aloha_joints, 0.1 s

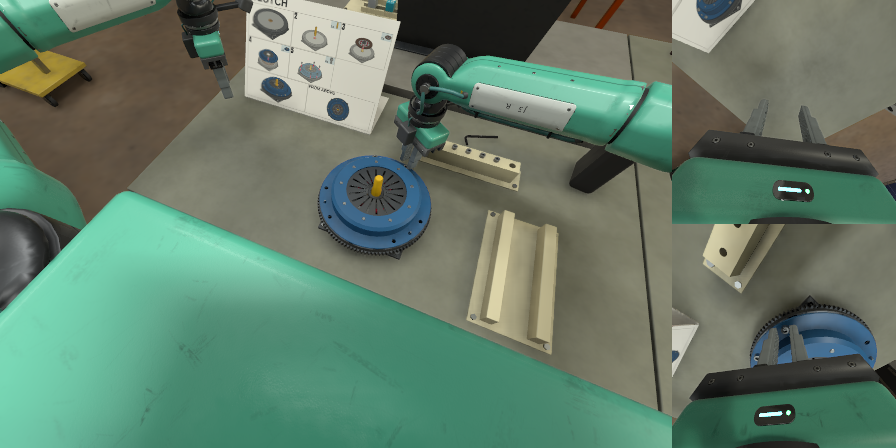R joints 89 11 -100 85 -90 79 -66, 584 46 904, 0 1 -100, -63 -78 0, 17. L joints 97 73 -97 97 92 -90 -23, 552 495 989, -1 -1 -100, -73 -68 1, 46. Torso joints 630. Base. Camera 115 28 1402, 43 19 -88, 40 -92 0
[1.691, 1.278, -1.691, 1.701, 1.614, -1.565, -0.405, 0.42, 1.555, 0.186, -1.745, 1.492, -1.569, 1.383, -1.154, 0.16, 0.630, 0.000, 0.000, 0.000]

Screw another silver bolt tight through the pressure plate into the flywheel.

[1.691, 1.277, -1.691, 1.701, 1.614, -1.565, -0.405, 0.42, 1.563, 0.204, -1.737, 1.466, -1.556, 1.394, -1.164, 0.16, 0.630, 0.000, 0.000, 0.000]
